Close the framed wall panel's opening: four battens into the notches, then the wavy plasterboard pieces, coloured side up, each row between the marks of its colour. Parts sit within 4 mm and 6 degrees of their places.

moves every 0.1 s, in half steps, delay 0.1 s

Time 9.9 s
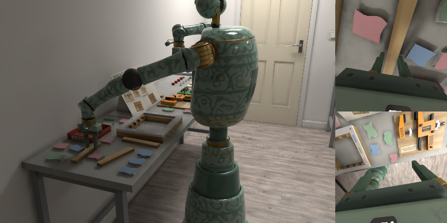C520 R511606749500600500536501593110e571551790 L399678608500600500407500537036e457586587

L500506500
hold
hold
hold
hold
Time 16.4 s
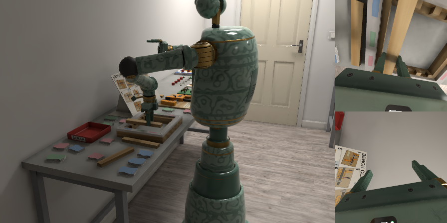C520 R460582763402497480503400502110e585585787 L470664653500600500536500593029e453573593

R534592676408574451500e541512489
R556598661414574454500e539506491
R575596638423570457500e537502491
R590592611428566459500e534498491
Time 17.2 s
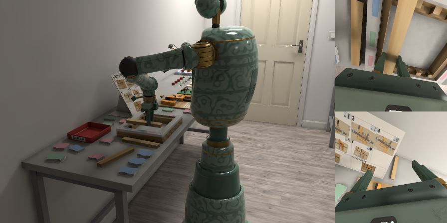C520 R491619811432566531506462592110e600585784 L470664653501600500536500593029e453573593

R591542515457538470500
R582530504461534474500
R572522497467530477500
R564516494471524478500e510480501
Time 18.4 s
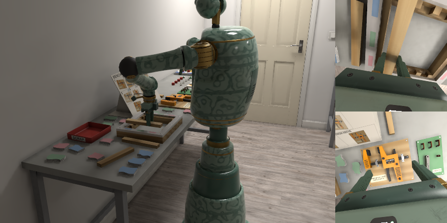C520 R520628810468594513537500593110e607580782 L470664653500600500536500593029e453573593

L504502501
L509506503
L510506501
L506506500
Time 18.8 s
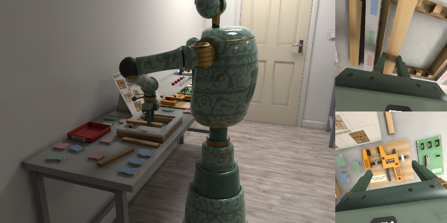C520 R520628811468594513537500593110e606580782 L471665653500600500536500593029e453574594

L501508499
L500512500
L500514500
L501516499
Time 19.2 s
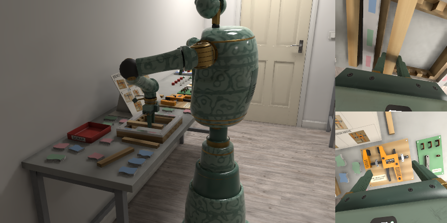C520 R520628811468594513537500593110e606580782 L471668653501600500536500593029e454576594

L501516499
L500514500
L500516500
L500518500
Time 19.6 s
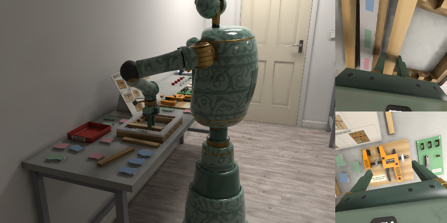C520 R520628811468594513537500593110e606580783 L471671653501600500536500593029e454578595

L501518501501500501500
L501514501
hold
hold
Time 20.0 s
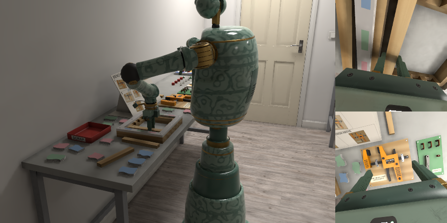C520 R520628810468594513537500593110e606580783 L471674653500600500536500593029e455581595

hold
R500500500500500500460 L500500500500500500510
R500498500500500500460 L500500500500500500507
R500498500500500500460
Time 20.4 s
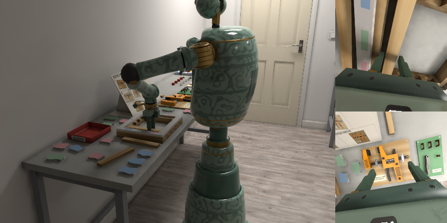C520 R520628811468594513537500593070e606580783 L471674653500600500537500593036e455581595

R501498499500500500476
R501500499
hold
hold
Re497514497
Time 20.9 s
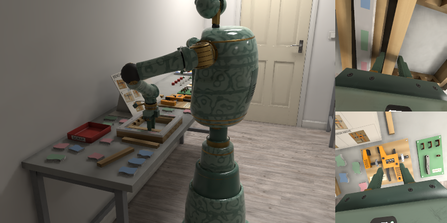C520 R520628810468594513537500593046e606580783 L471674653500600500536500593036e455581595

R500498500e497524494
R499500504e496522496 L500496500
R495508514e489518500 L501480499
R488518530e482504508 L501460499
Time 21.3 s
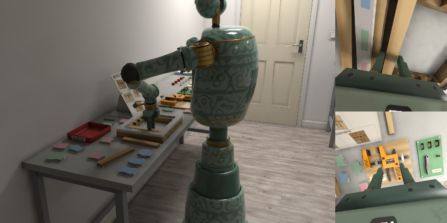C520 R520628811468594513537500593046e605584782 L471674653500600500536500593036e454580595

R474528547500500503500e472488515 L499446499
R465536560503500506500 L496444496
R456542566504502510500e454508514 L487454485500498500500
R448542566506502511500e439550503 L478468474
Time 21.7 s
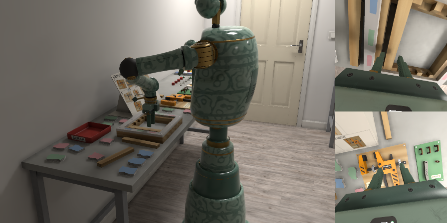C520 R514635822466593513537500593046e597583785 L470663652500600500536500593036e453572592

R431548558506502514500 L468478464499496499500
R415556552506500514500 L461486457499494499500
R405566539507500513500 L458494452500492500500
R400568524507502513500 L456498450500492500500
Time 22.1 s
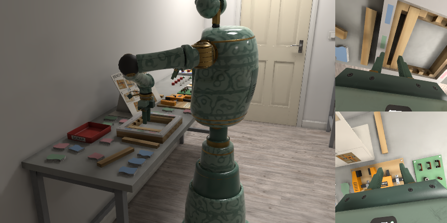C520 R498646834458589516537501593046e578599782 L464659645501600500533500594036e455569581

R413566511506502508500 L456500450500494500500
R436556503 L458500452500494500500
R460546501 L462498456499494501500
R479538499 L465498458499496501500
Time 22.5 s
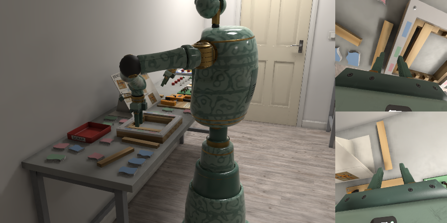C520 R482659836454587518538500593046e560604778 L454659634501600501528499596036e458568571

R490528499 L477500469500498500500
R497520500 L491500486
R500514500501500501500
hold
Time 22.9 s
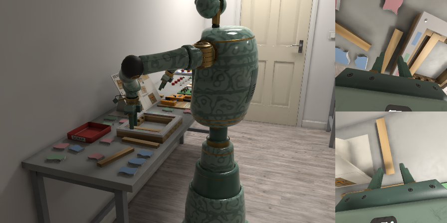C520 R480665836454587519538500593046e557605776 L450659629500600501527499596036e460568568

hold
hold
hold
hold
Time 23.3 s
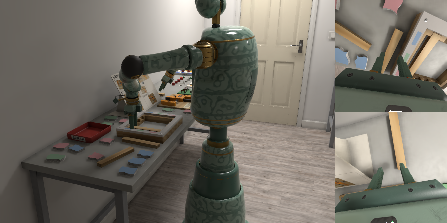C520 R480666836454587519538500593046e557606776 L450659629500600501527499596036e459568568

L499498499
R501486499 L488498492500504500500
R504472498498502496500 L476500482500512500500
R524464492490508479500 L461500471500522500500
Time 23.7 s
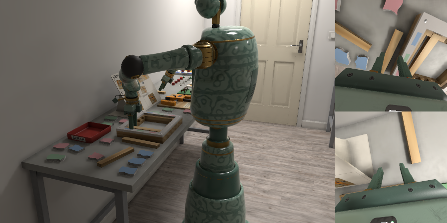C520 R480664836454587519538500592046e558605777 L449658628500600500529499596036e460568567

R548462485481516459500 L450500463500532500500
R574470477475528451500 L444498460499538499500
R594482471472538451500 L444500460497540500500
R595494469475540460500 L445498462499540501500e504500493
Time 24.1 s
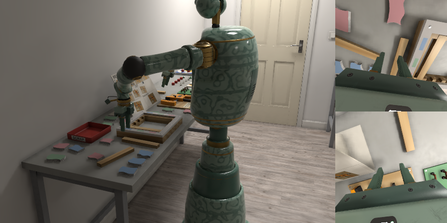C520 R489658833477597512548500588046e557600779 L439659622501600500548499588036e461568564

R586498471480536472500 L447498463500538500500e504498493
R563500477488524486500 L455498469500528500500
R543500483494514494500 L467500474500518500500
R524500490 L481500485
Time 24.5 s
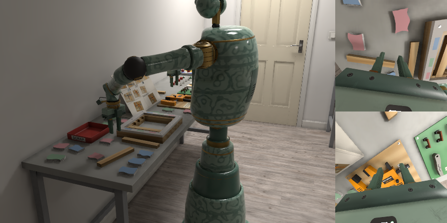C520 R507657827499600501568500573046e565600781 L427658614501600500570499572036e462568562

R510500496499502499500
hold
hold
B500498502
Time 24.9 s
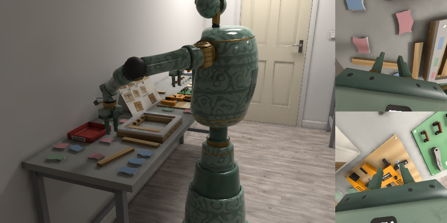C520 R509657826500600500570500572046e566600781 L426659612501600500571499570036e462568562

B499493507
B497484515
B496476522
B495468529
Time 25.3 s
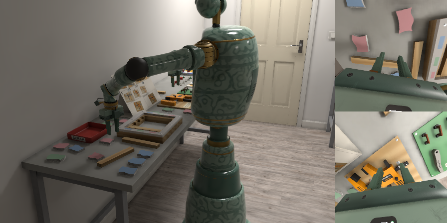C520 R506657828500600500567500574046e564600786 L429659612501600500569499573036e469568564

B494462534
B494458539
B494455542
B493453544
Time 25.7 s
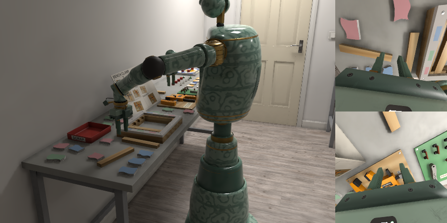C520 R496657836500600500559500581046e557600801 L442659613501600500561500579036e488568570

B493452543
B493454542
B494458539
B495463535
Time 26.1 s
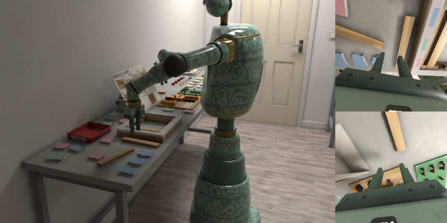C520 R483657844500600500549500587046e548600817 L458658616501600500550500586036e508568578

B495468529
B496476522
B497484514
B499492507
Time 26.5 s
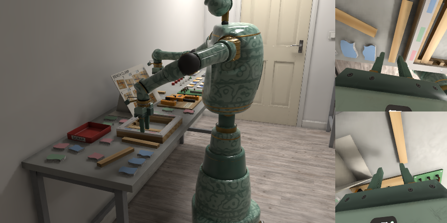C520 R474657848500600500542500591046e542600825 L467658619501600500543500590036e519568584

hold
hold
hold
hold
